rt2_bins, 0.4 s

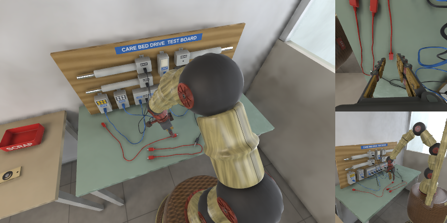R 464 2 878, 1 -27 -96, 100 3 0, 36. Base. Head -19 52. Camera 44 167 1648, 58 -20 -79, -32 -95 0

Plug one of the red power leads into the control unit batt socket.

0 128 128 127 129 128 127 185 128 128 128 128 128
